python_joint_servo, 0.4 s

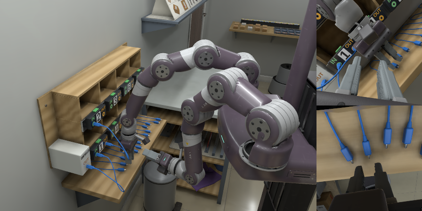R joints -1 72 26 59 0 24 12, 501 -184 47, -1 0 -100, -20 -98 0, 21. L joints -47 73 56 63 14 -97 128, 409 -104 145, 84 -54 -8, -37 -45 -81, 30. Torso joints 951. Base. Camera 325 837 902, 4 -87 -48, -100 -7 3
right.servo_j([-0.013, 1.256, 0.457, 1.023, -0.003, 0.415, 0.212])
right.gripper.move(0.021)
left.servo_j([-0.815, 1.268, 0.970, 1.103, 0.239, -1.689, 2.235])
left.gripper.move(0.030)
torso.move(0.951)
base.move(0.000, 0.000, 0.000)

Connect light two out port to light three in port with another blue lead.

right.servo_j([-0.003, 1.422, 0.390, 0.878, 0.002, 0.455, 0.185])
left.servo_j([-0.816, 1.268, 0.971, 1.104, 0.240, -1.692, 2.235])
